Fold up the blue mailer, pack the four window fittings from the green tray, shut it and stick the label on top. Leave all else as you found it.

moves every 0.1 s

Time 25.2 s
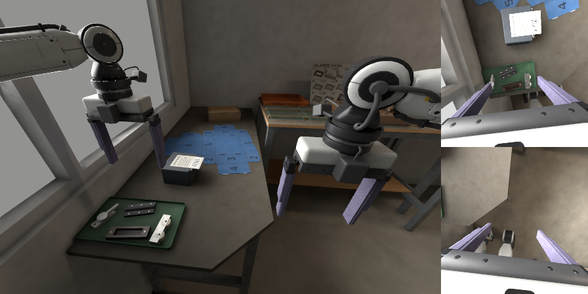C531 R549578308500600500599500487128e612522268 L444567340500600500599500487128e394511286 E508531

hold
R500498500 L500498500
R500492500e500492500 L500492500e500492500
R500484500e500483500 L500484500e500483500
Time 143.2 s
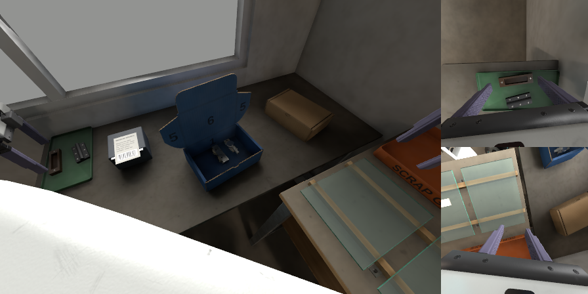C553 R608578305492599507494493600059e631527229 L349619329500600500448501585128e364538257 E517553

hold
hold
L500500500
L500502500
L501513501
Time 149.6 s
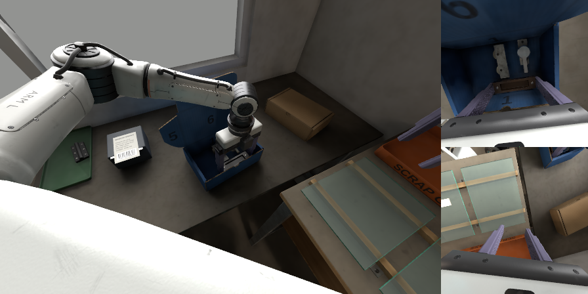C553 R608577305492599506494493600059e631526229 L512628329500600500584500554111e440541322 E517553

L499507500500500500510
L500502501500500500508
hold
L500500500
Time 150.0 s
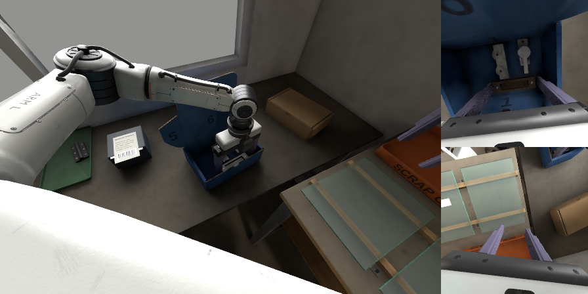C553 R608577305492599506494493600059e630526229 L512629329500600500584500554121e440542322 E517553

Le501496500
hold
hold
hold
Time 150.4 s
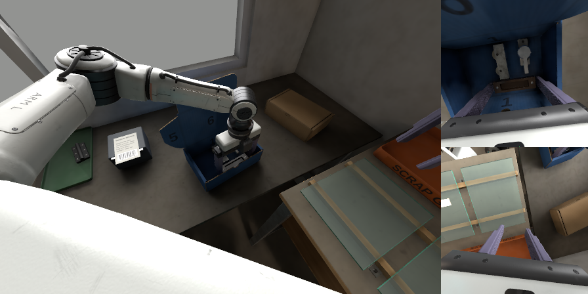C553 R608578305492599506494493600059e631527229 L512630329500600500584500554119e440542322 E517553

hold
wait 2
L500490500
L500477500
L499462499
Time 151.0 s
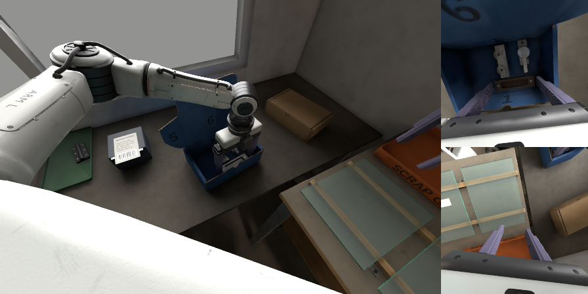C553 R608578305492599506494493600059e631527229 L512625329500600500584500554119e440540322 E517553

L495453496
L486458488
L474470478e471479497
L462483468
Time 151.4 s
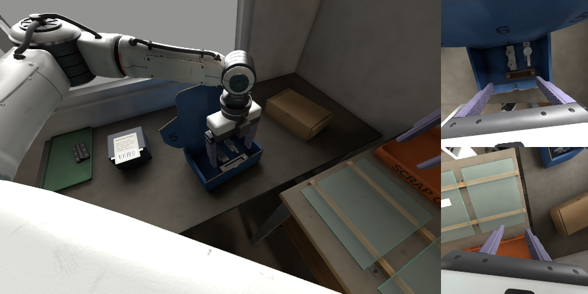C553 R608578305492599506494493600059e631527229 L506608323500600500584500554119e431531322 E517553

L455493462
L452498459
L451498462499500500497
L449499474
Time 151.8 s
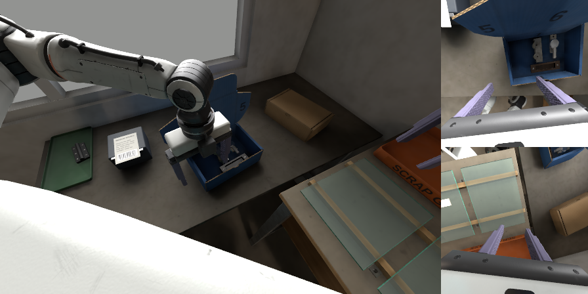C553 R608578305492599506494493600059e631527229 L486605307501600501584499554119e411529316 E517553

L446500489499499501500
L444501506499498501491e443502463
L442501519499498501487e445503456
L442501525e453506454
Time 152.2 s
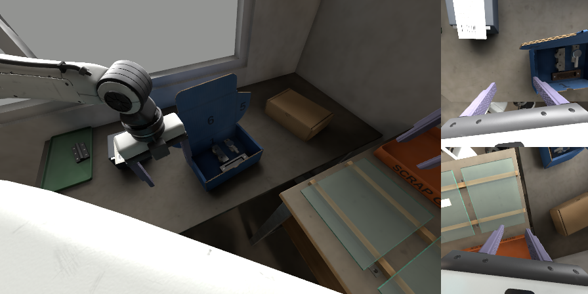C553 R608578305492599506494493600059e631527229 L461605308501600500583499556103e386531300 E517553

L441501527500499501494e462508454
L441501527500498501500e469508456
L441501527500498501494e476507460
L441501527500498501500
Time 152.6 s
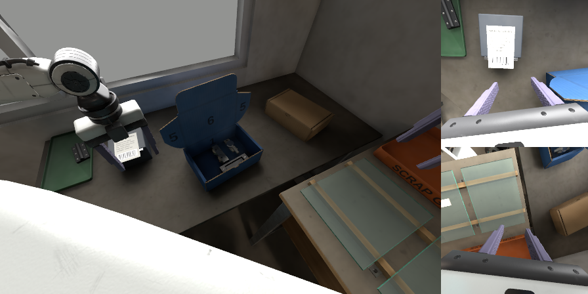C553 R608578305492599507494493600059e631527229 L436605319501600500582499557091e371534280 E517553

L441501526501498501494
L440501524501498501500
L439501522500498501493
L439501520
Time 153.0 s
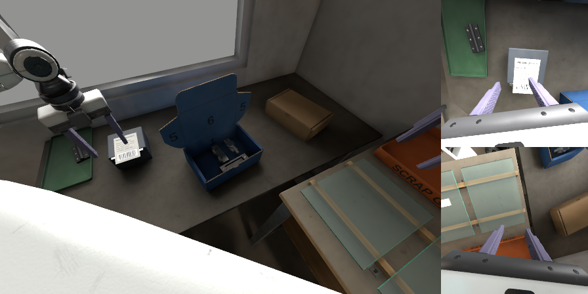C553 R608578305492599507494493600059e631527229 L410606329501600499580499560078e366536268 E517553

L439501520501498501493
L438501519
L439502519500498501493
L440503519500498501500
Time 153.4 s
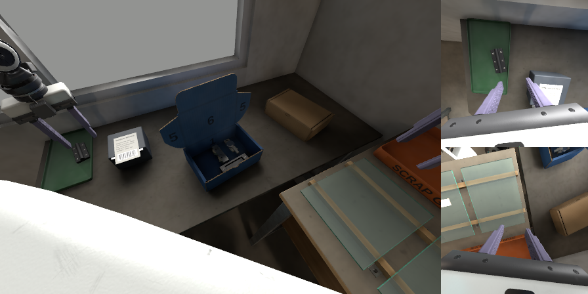C553 R608578305492599507494493600059e631527229 L383606337501600499579499562064e365536264 E517553

L444506518501498502500
L456516515
L470527510
L485529506
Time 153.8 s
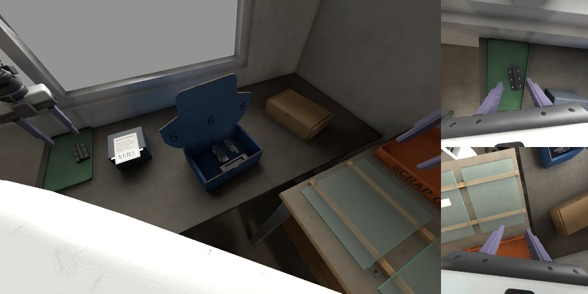C553 R608578305492599507494493600059e631527229 L363613343501600500577500563064e367536269 E517553

L496524503500499501497
L500514501
hold
hold
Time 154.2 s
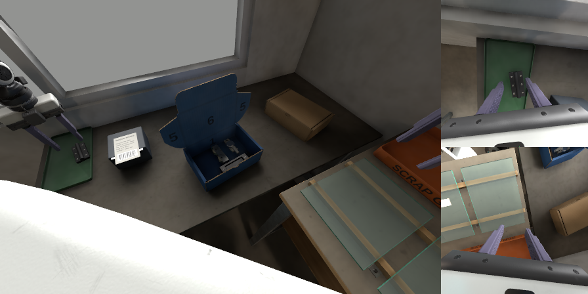C553 R608578305492599507494493600059e631527229 L362620344500600500577501564061e367536271 E517553

hold
hold
hold
L499513502500501500496
L499524504
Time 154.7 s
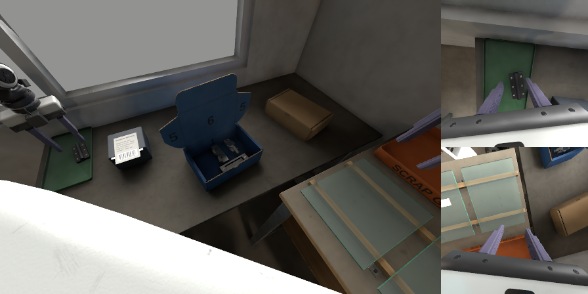C553 R608578305492599507494493600059e631527229 L362623344500600500577500563061e368536271 E517553

L500525503
L500519501
L500510500
L500503500
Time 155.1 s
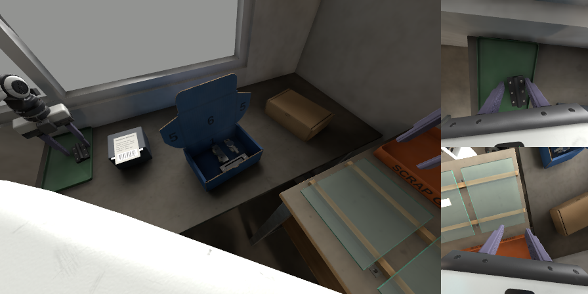C553 R608578305492599507494493600059e631527229 L362630345500600500578500563057e369537274 E517553

hold
L500500500500500500460
L500500500500500500460
L500500500500500500490
L500500500500500500490
L500499500500500500490
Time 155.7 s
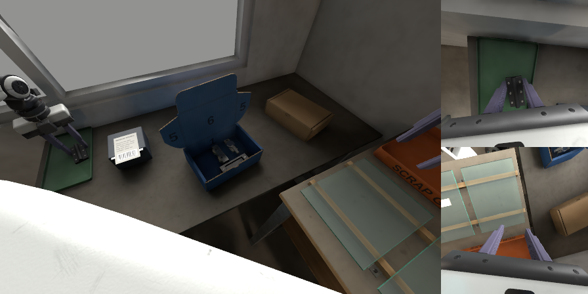C553 R608578305492599506494493600059e631527229 L362630345500600500578500563043e369537274 E517553

L500493500
L500485500
L500472500
L500461500
